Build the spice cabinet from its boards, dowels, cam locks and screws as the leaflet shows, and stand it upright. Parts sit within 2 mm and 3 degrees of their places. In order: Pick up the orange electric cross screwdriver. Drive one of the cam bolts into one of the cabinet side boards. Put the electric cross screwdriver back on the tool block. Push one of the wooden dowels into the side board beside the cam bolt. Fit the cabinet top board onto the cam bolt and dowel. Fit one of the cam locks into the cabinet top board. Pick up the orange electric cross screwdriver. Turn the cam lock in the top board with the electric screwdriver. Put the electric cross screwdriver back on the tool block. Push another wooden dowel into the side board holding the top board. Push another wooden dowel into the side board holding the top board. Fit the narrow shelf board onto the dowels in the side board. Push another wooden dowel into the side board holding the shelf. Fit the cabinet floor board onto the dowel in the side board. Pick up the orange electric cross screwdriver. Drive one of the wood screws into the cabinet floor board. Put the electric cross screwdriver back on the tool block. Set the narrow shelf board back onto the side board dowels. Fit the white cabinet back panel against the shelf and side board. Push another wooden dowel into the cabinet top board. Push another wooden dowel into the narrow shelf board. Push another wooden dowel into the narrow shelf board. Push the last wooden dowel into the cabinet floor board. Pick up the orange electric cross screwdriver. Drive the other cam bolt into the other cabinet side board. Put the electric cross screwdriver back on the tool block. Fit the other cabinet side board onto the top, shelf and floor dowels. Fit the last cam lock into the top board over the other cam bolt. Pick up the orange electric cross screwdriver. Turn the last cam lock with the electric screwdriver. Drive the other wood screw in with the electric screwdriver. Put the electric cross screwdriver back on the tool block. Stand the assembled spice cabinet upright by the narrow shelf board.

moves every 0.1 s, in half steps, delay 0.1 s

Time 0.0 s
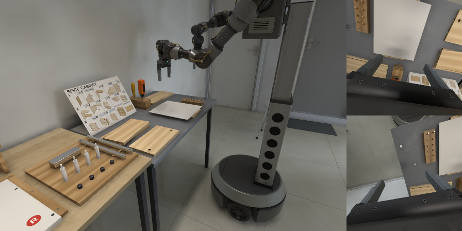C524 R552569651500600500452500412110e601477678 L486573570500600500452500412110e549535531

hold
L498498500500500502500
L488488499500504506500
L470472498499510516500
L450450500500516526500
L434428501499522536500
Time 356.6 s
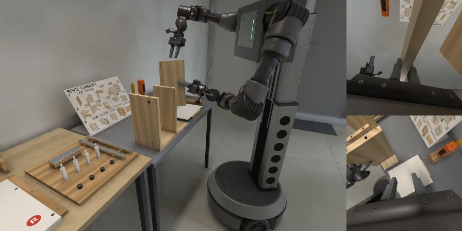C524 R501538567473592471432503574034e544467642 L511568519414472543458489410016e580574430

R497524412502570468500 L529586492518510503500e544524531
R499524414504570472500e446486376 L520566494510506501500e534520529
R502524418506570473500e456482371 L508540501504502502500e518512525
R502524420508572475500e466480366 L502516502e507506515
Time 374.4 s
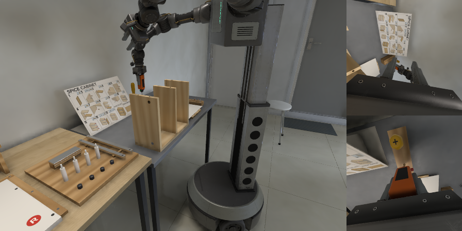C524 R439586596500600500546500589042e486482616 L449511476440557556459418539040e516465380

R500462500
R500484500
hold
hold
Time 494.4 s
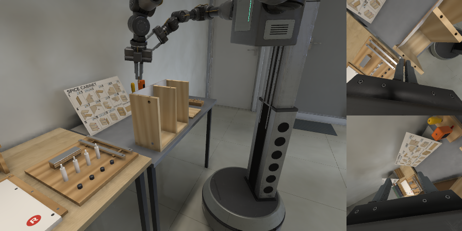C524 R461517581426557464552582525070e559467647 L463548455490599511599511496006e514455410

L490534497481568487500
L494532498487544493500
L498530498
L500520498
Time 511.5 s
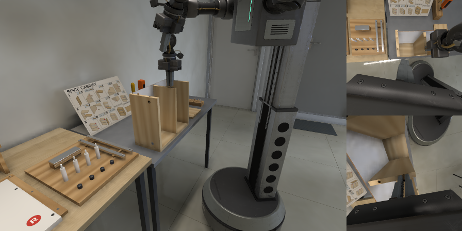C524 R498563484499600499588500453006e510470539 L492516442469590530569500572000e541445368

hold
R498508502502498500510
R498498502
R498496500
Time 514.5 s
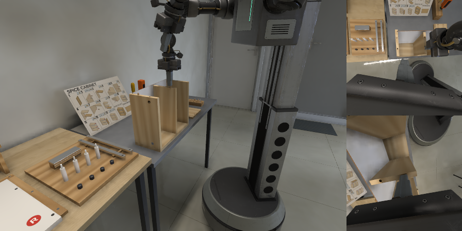C524 R498563484500600500589500453000e510469539 L493516442469590530569501572000e540445368

R506454504500502500520
R540476521500508502500e494478527
R575514540500512502500e491492539
R590536551500514500500e491508541
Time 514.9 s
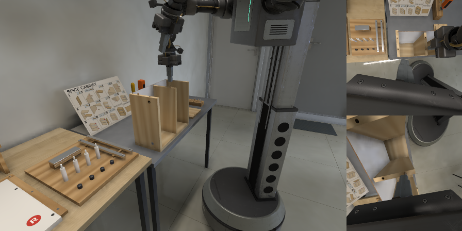C524 R500558486500600500587500451003e510465541 L492517442469590530570500572000e541444368

R590542553500516498500e493524537 Le500500502
R590544551500516498500
R590542551500516498500
R584540556500516500500
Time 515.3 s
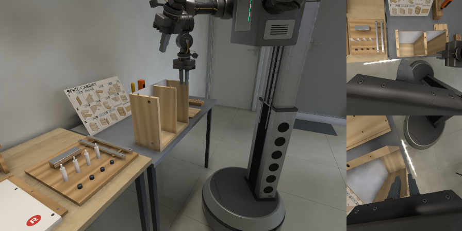C524 R519566496500600500582500442020e508469549 L492517442469590530569500572000e541444368

R579542566502516500500
R566546579502514498500
R551546588500514498500e502546558
R541546593500516500500e503544568
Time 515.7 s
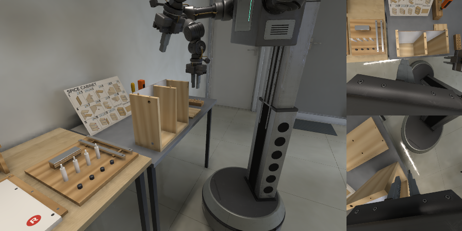C524 R535574510499600500575501433020e508479556 L492516442469590530569500572000e541444368

R539546595500516500500
R541546593500514498500
R543546593500514500500
R541548593500516500500
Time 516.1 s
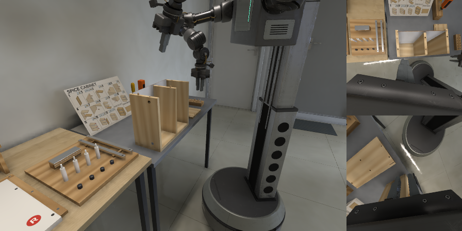C524 R543584529500600500567500426020e509488572 L492517442469590530570500572000e541444368

R541548593500516500500
R539546593500516500500e551554614
R539546595500516500500e568552627
R535546596500516500500e591550642
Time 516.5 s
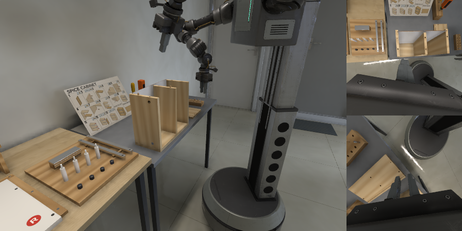C524 R552594548500600500558500418020e517500594 L492517442469590530569500572000e541444368

R530544598500514500500e611536646
R516542599500514500500
R500540602500516500500
R488538603500516500500
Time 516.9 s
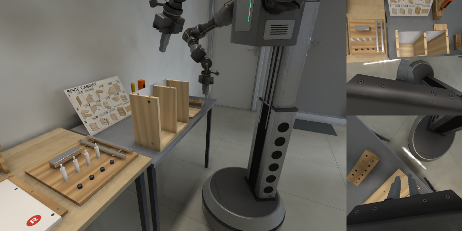C524 R558603569500600500549500413020e538507623 L492516442469590530570500572000e541444368

R482536602500516502500
R478536602500514502500
R478536602498514500500e558470546
R480536604498516500500
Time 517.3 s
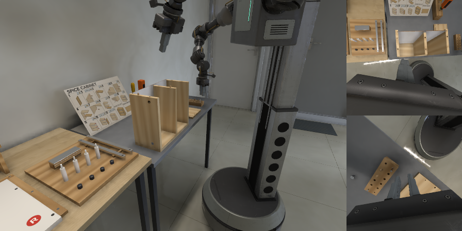C524 R555611590500600501538501408020e557502640 L492517442469590530569500572000e541444368

R479536596500516502500
R487536561
R494532523
R500520500500500500500
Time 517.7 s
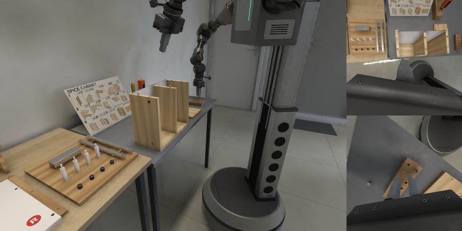C524 R551619609500600500529500404020e564499645 L492517443469590530569500572000e541444368

hold
hold
hold
R502512502
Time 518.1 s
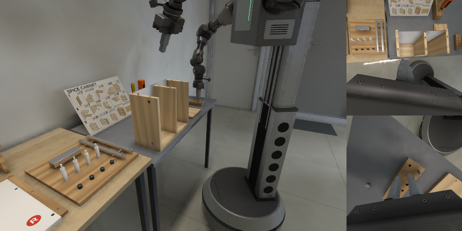C524 R551621608500600500529500404020e564501644 L492517442469590530569500572000e541444368

R500526500
R500532498
R498530498500502500500
R502518500
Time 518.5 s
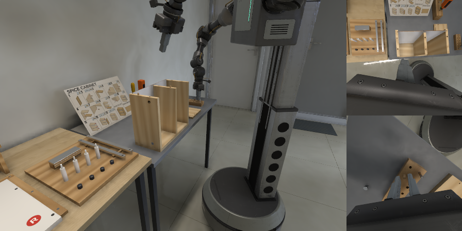C524 R551626608500600500529500404020e563504643 L492517442469590530569500572000e541444368

hold
hold
R500500500500500500480
hold
hold
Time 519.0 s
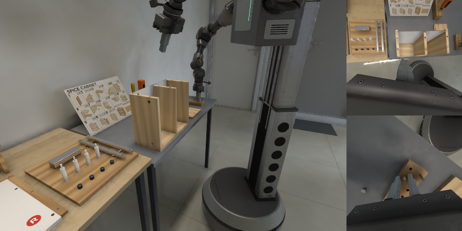C524 R551628609500600500529500404020e563505642 L492517442469590530569500572000e541444368

hold
hold
hold
R502496500
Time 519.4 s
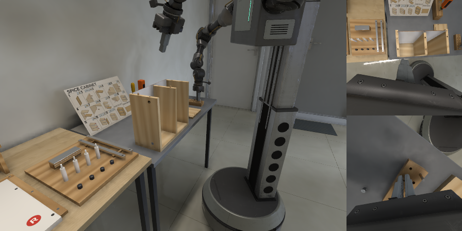C524 R551628608500600500529500404006e562505642 L492517442469590530569500572000e541444368

R500472500
R498446496
R489422481500494500500e499454518
R481410461500488500500e485452511
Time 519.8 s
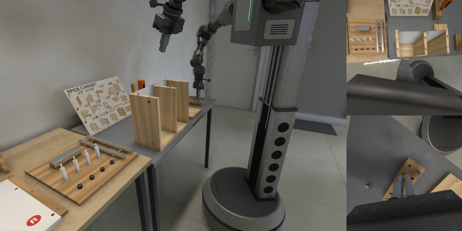C524 R551621608500600500529500404006e564502644 L492517442469590530569500572000e541444368

R474404450500486500500e476458502
R472402446500484498500e470460496
R470402448500484498500e461458491
R470404448500486498500
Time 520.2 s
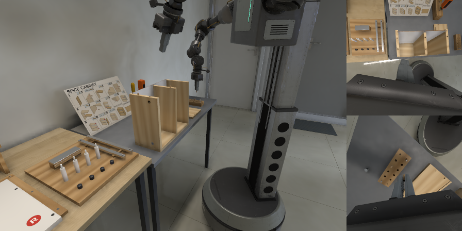C524 R545601598500600500539500408006e560493645 L492517442469590530569500572000e541444368

R472404448500486500500
R472402448502486500500
R472402448502484498500
R472404448502484498500
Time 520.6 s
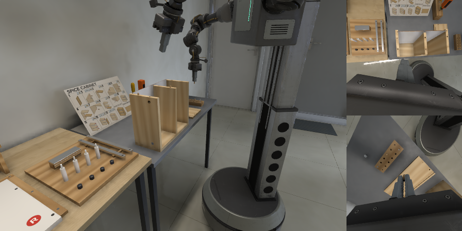C524 R539580587499600500548500412006e551484642 L492517442469590530569500572000e541444368

R472406448500486498500e437428457
R470406444500486500500e432414447
R465414438500486500500e433408435
R460424429500484500500e434412423
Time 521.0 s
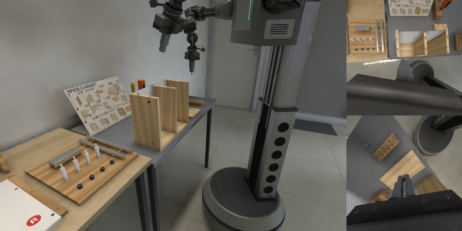C524 R533561576499600500557500418006e538470633 L492517442469590530569500572000e540444368

R454446419500484498500
R447468410500486498500
R443488404500486500500
R441496404500486500500
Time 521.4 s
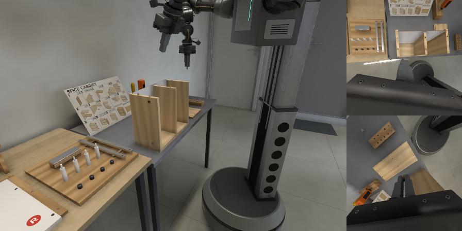C524 R523551559500600500565500424006e525457617 L492517442469590530569500572000e541444368

R443500404500486500500
R444500402498486500500e461496403
R445500404498486502500
R443498404498486502500
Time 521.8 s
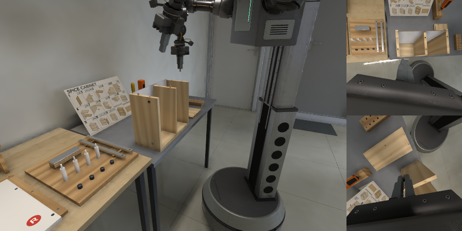C524 R511551539501600500573500431006e514456596 L492517442469590530569500572000e541444368

R442498402500484502500
R443500404500486500500
R443500404500486500500
R443500404498486502500e492500400
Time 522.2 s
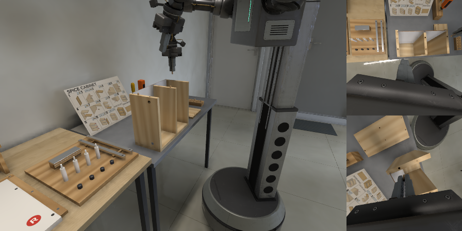C524 R499551519501600500579499439006e509457576 L492517442469590530569500572000e541444368

R443500404498484502500e498500398
R443502408500486502500e504506395
R444512420500486502500e509514401
R449520440500486502500
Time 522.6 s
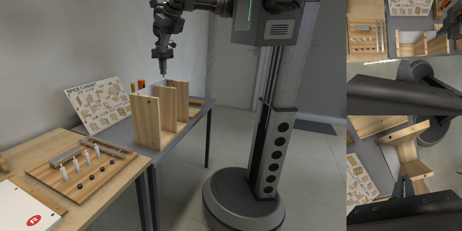C524 R487551499501600500585499448006e508458554 L492517442469590530569500572000e541444368

R468528468
R487530491
R498520502498500502500
R500508504
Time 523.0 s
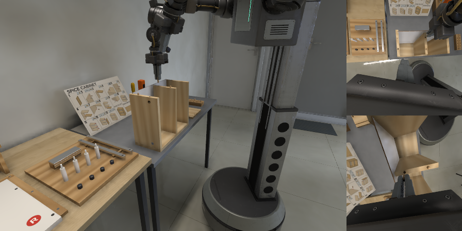C524 R482557493500600500588500452006e510462542 L492517442469590530569500572000e541444368

hold
hold
R502510498
R502520498
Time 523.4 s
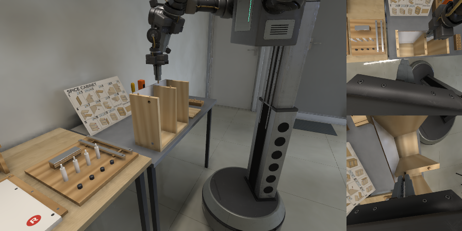C524 R482557493500600499588500452006e510463543 L492517442469590530569500572000e541444368

hold
R500506502
hold
hold
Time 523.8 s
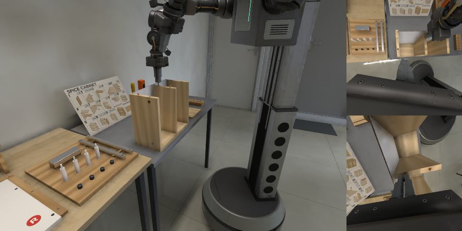C524 R482560493500600500588500452006e510465542 L492517442469590530569500572000e541444368

R500506500
R500514500502498500500
R500520500
R500518500
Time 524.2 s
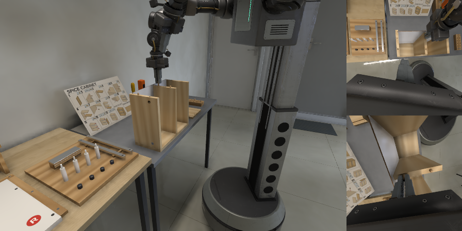C524 R482562493500600500588500453006e510466542 L492517442469590530569500572000e541444368

R500522500
R500526500
R500524500
hold
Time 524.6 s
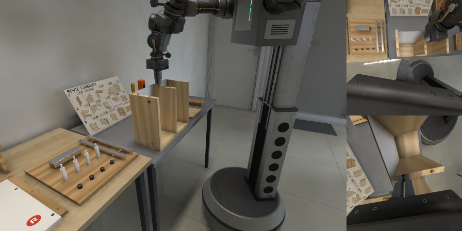C524 R482563493499600500588501453006e510468540 L493516442469590530569500572000e541444368

hold
hold
R502508502500500498510
R502500502
hold
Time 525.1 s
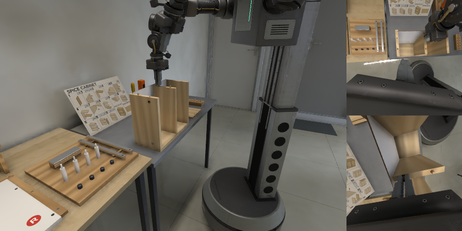C524 R482564493500600500588501453006e510468541 L492517442469590530569500572000e541444368

R500494500
R498478502
R496466502
R496474502
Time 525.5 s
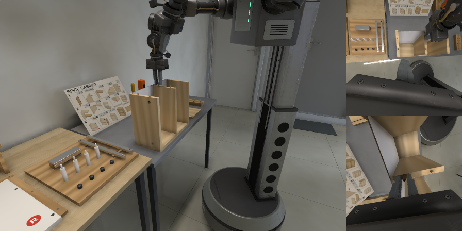C524 R482562493500600500588500453016e510467541 L492517442469590530569500572000e541444368

R498490502
hold
R500500500500500500484
hold
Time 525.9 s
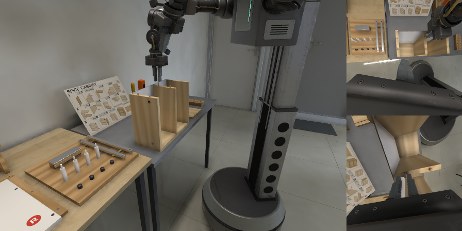C524 R481559493500600500588500453016e510464542 L492517442469590530569500572000e541444368

hold
hold
hold
hold
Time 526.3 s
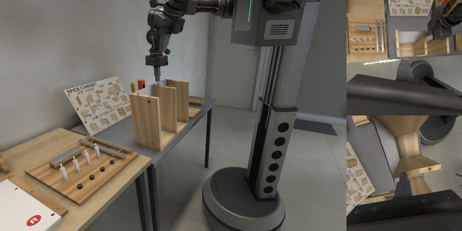C524 R481559493500600500588500453000e510464542 L492517442469590530569500572000e541444368

hold
R500502500
R500504500
R500512500
R500520500
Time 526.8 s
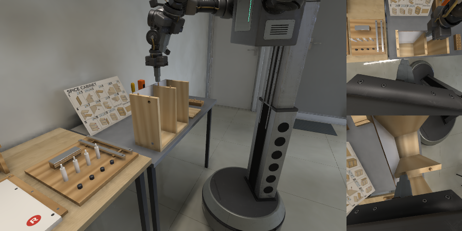C524 R481559493500600500588500453000e510465542 L492517442469590530569500572000e541444368

R500526502
R502534502
R500542502
R500548502
